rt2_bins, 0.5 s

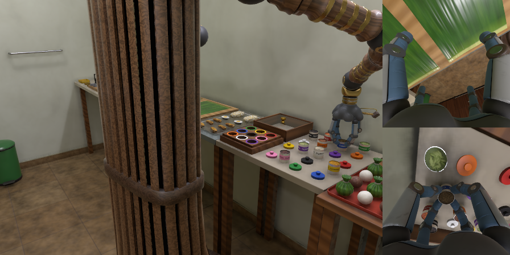R 736 -339 46, 0 0 -100, -80 60 0, 37, tips 0 -28 179, 29 0 179, 0 29 179, -28 0 179. L 616 736 164, 0 0 -100, 0 -100 0, 195, tips 0 110 179, 110 0 179, 0 -110 179, -110 0 179. Base. Camera -667 -752 581, 67 67 -34, 70 -71 -2

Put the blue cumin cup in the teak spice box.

0 126 133 152 128 128 125 227 128 130 127 125 128 126 128 125 126 131 128 126 128 128 128 128 128 128 0 128 128 128 128 128 128 128 128 128 128 128 128 128 128 128
